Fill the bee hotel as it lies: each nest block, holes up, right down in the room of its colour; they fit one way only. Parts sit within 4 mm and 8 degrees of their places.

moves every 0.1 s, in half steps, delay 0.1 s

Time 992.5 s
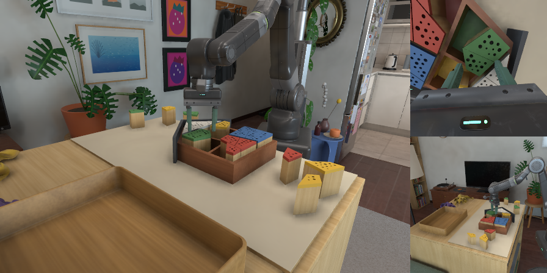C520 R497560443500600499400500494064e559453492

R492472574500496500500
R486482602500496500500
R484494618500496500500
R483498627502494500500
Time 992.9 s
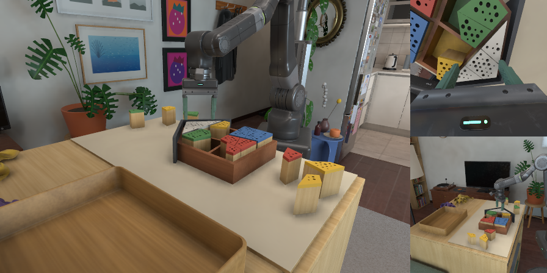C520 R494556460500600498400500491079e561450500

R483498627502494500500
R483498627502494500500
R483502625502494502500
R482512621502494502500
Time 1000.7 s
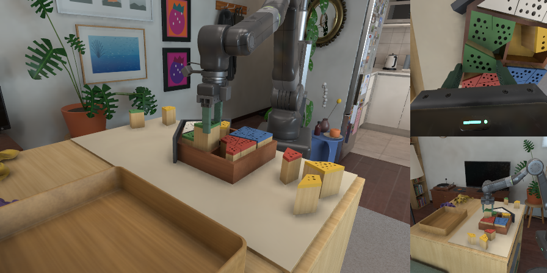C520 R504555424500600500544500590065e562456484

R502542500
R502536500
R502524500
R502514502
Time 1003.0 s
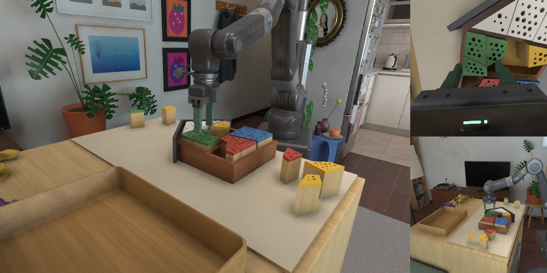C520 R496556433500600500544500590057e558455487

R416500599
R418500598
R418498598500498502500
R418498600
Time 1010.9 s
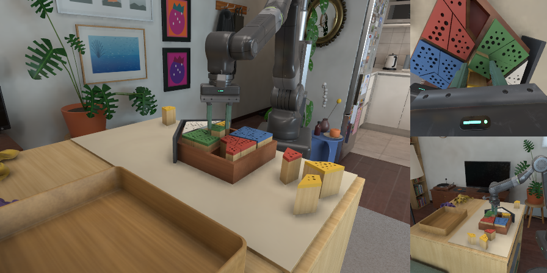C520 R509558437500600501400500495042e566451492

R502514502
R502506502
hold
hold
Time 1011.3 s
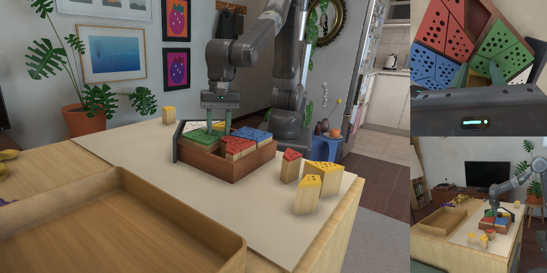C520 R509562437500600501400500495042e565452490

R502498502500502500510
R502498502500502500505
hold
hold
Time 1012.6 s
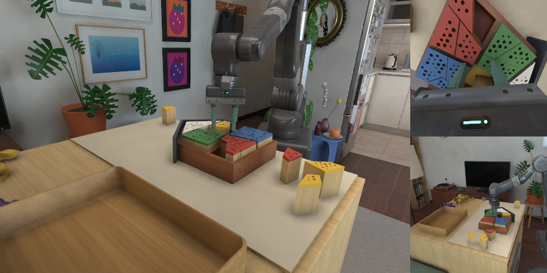C520 R515558433500600500400500502056e567451491

R605494438500534500500
R612498434500536500500
R612500434500536500500
R608512435500534498500
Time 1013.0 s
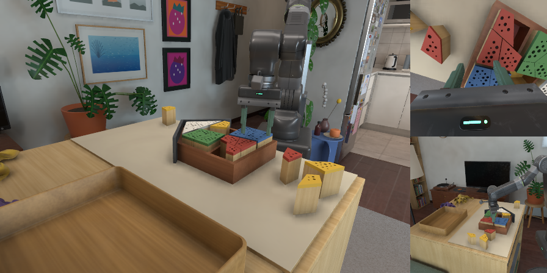C520 R541556418499600501405499530058e579450488

R599522441498532498500
R574526457498524500500
R547524473500516500500
R522516487
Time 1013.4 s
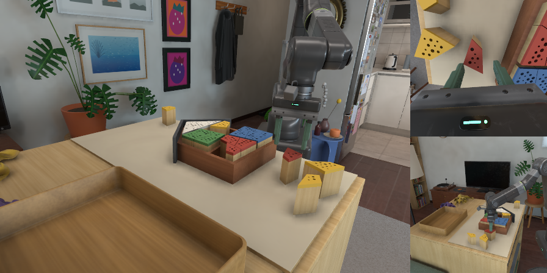C520 R557561408499600501411499546058e583452482

R506506499498502498500
hold
hold
hold
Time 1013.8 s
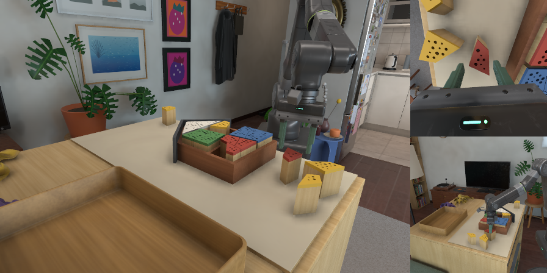C520 R558562407499600500412500548058e584453481

hold
R498498500
hold
R498500502
hold
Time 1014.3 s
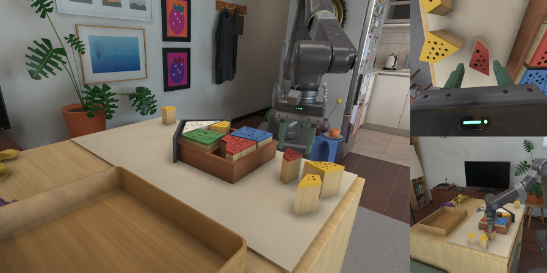C520 R558562407499600500412500548058e584453481

hold
hold
R500510502
R501518504502500498460
R501514504502500498460
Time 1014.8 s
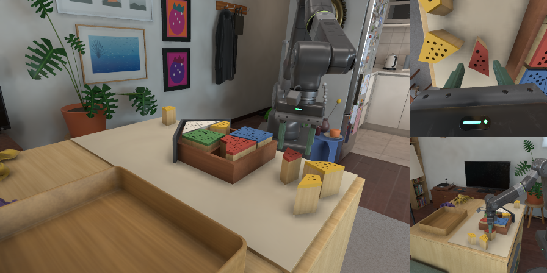C520 R558564407500600500412500548058e584454479

R500504502500500500460
hold
R500498502500500500460
R500498502500500500490
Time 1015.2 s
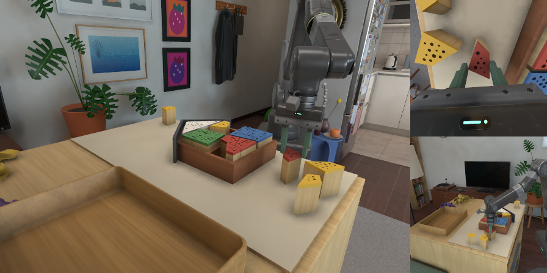C520 R558566407500600500412500548043e584454479

R500498502500500500490
R500498502500500500490
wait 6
R501498504
hold
hold
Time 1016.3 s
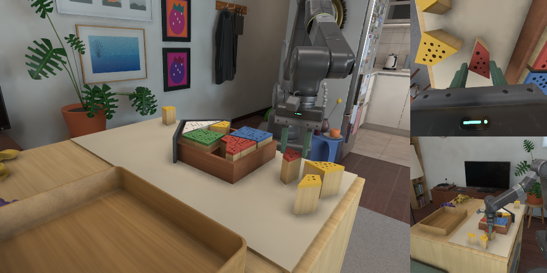C520 R558566407500600501412500548043e584454479

hold
R493476504498512500500
R484452504498526500500
R471424507500544500500
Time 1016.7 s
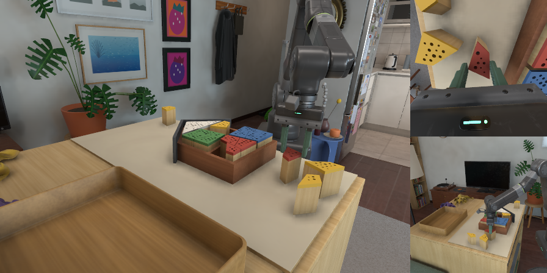C520 R558564407500600500414500551043e584454480

R461408507502562500500
R455404508500572500500
R453418509500576500500
R451446509500578500500
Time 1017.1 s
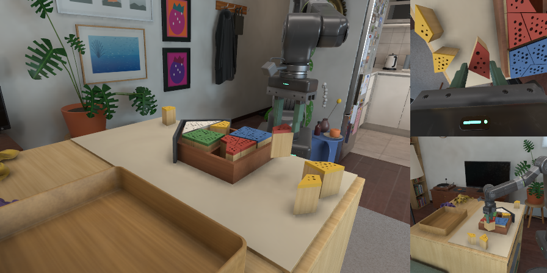C520 R550546408500600500443500582043e582450487

R451476509500578500500
R453494509500576502500
R453498509500576502500
R453498509500578500500
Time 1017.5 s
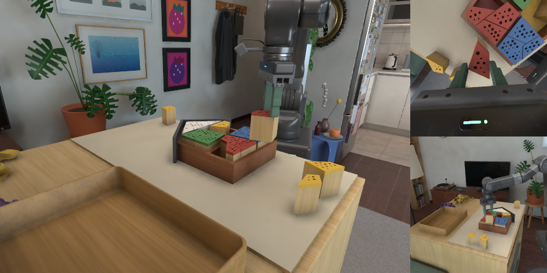C520 R538539410500600500505500600043e578451488

R451498511500578500500
R451498511498576502500
R453498509498576502500
R453498509500578500500
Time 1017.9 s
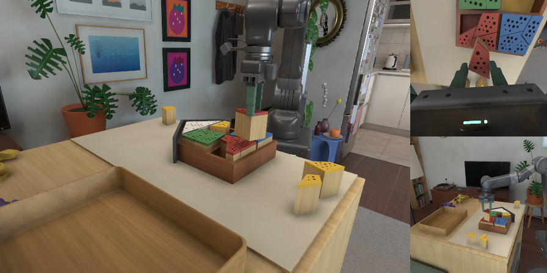C520 R528539411500600500554500584043e574451487

R453500509500578500500
R453498509500576500500
R453498511500576500500
R455506510500574502500
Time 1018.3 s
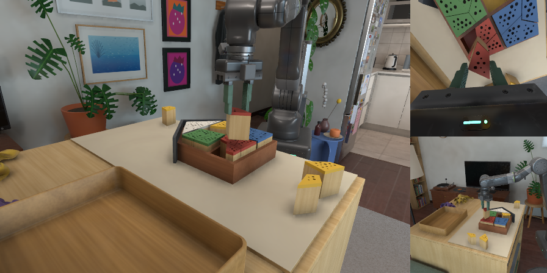C520 R516539413500600500594500534043e568454484

R459514507500568502500
R468516505500552500500
R480516504500534500500
R493508504498516502500
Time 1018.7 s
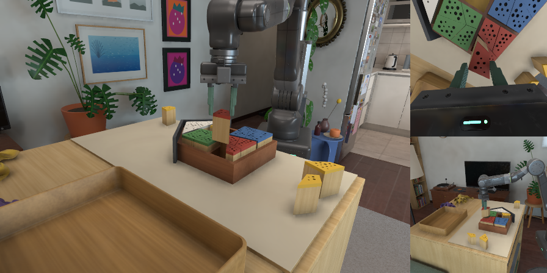C520 R508541414500600500600500492043e565456482

hold
R502498502500500500500
hold
R500498502
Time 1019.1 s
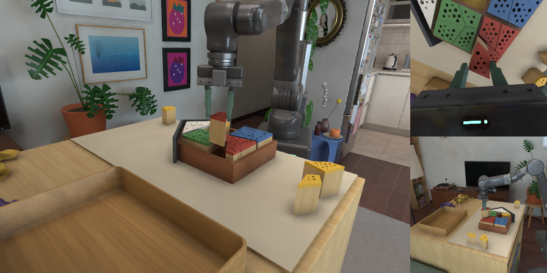C520 R507543414500600500599500485043e564456482

hold
R503502503500500498500
R503510503
R501516504
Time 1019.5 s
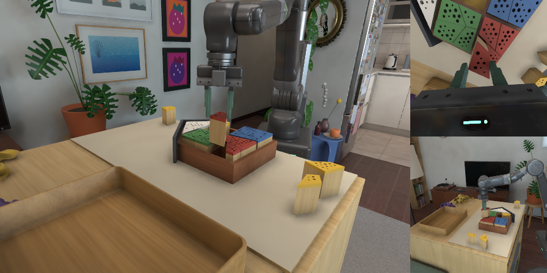C520 R507543414500600500599500485043e564456482

R502520502
R504524501
R506528501
R507526503
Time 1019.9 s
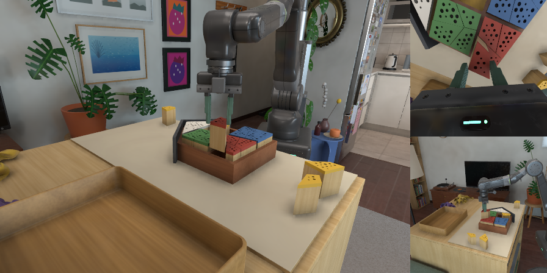C520 R508548415501600500599499485043e563457481

R504524501
R502528502
R500534502
R500534502
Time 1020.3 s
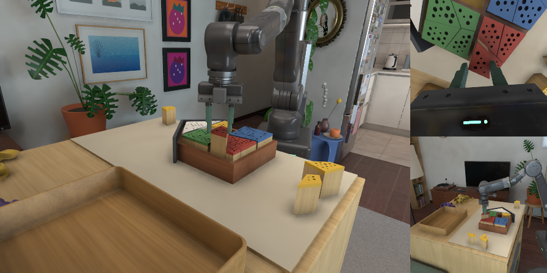C520 R508555414501600500599499485043e562458479

R500532502
R500522502
R500512502
R500506502
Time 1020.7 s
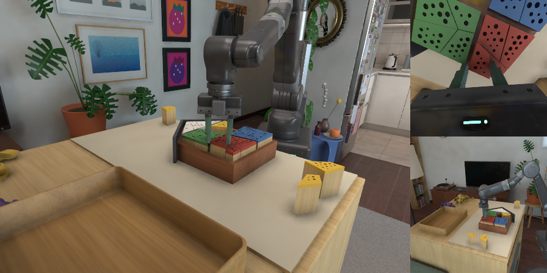C520 R508561414501600500599499485043e561459477

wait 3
R500498502500500500510
R500498502500500500505
hold
hold
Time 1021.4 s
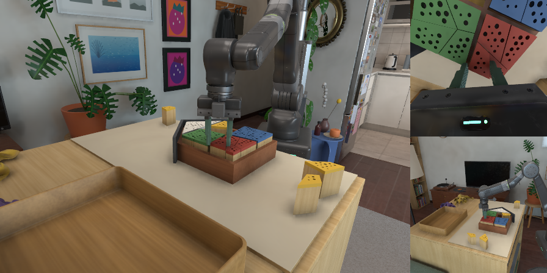C520 R508562414501600500599499485043e561460477

hold
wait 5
R502500502
hold
R502498502
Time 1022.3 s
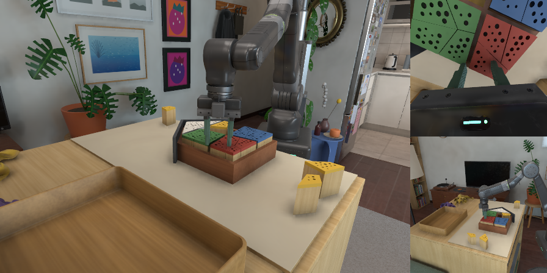C520 R508562415501600500599499485048e561460477

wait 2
R504488499500496500500
R509476494500490500507
R526470480500472500500
R543474464498452500500
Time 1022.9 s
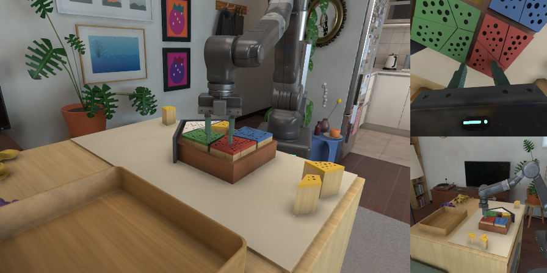C520 R509560414501600500599499488048e562459477

R560484450500434500500
R569492442500422500500
R572498437500416500500
R572500439498416500500
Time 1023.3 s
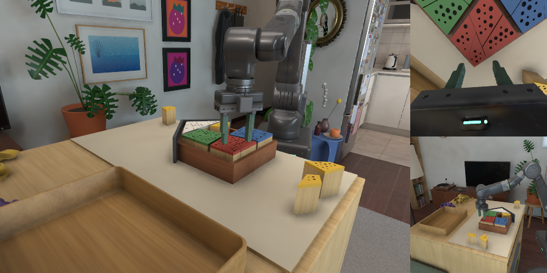C520 R521556403501600500594499534055e567460474

R574500438498416500500
R574498436500416500500
R572500437500418500500
R572502439500418498500
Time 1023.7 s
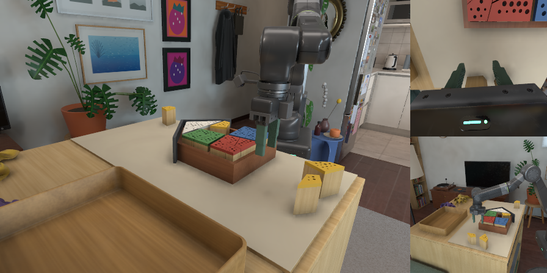C520 R537556390500600501555500584055e574463467

R571510441498420498500
R563520445498424498500
R548526458500444500500
R531524475500464500500
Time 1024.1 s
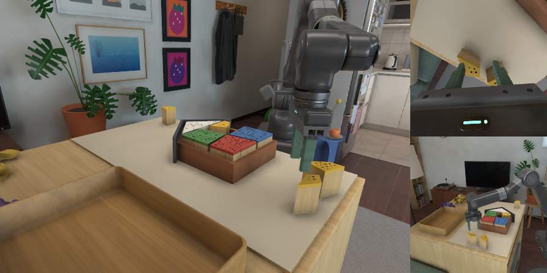C520 R552559376500600500497500600055e580468459

R514512491
R504502499498496498500
hold
R498498502500500500500
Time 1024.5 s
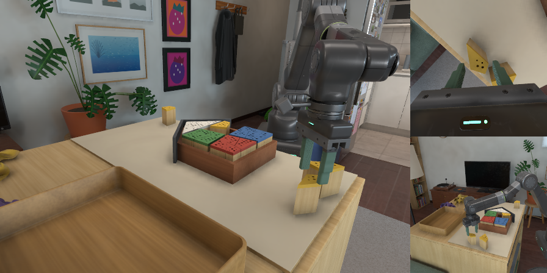C520 R556562373500600500481500598055e582471456

hold
R498502502
R499512504
R497522505
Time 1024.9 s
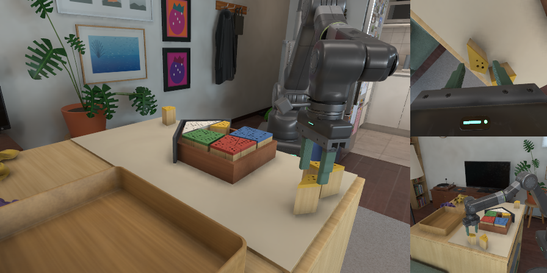C520 R556563373500600500481500598055e582471455

R498516502
R498504502
hold
R498498502500500502460
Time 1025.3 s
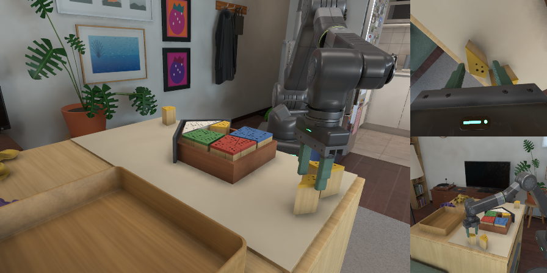C520 R556566373500600500481500598055e582472455

R500498502500500502460
R500498502500500500460
hold
R500498502500500500460
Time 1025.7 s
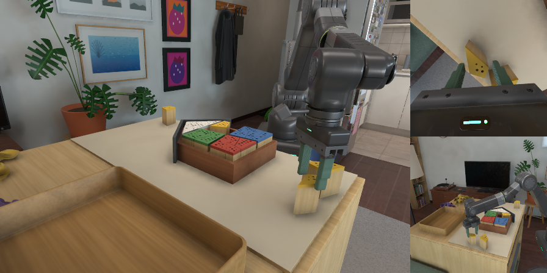C520 R556566373500600500481499598050e582472455

R500498502500500500490
R500498502500500500490
R498498502500500500490
hold
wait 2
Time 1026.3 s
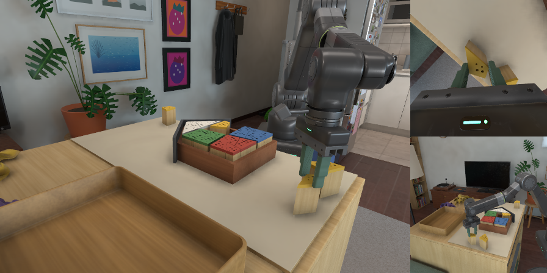C520 R556566373500600501481499598040e582472454

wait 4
R499498504
hold
hold
hold
R492476512500490500500
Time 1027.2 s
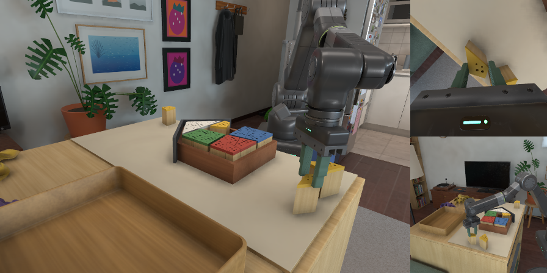C520 R555566373500600501481499598040e582472455

R485452526500476500500
R472424547498458498500
R461408564500440500500
R455404574500430500500
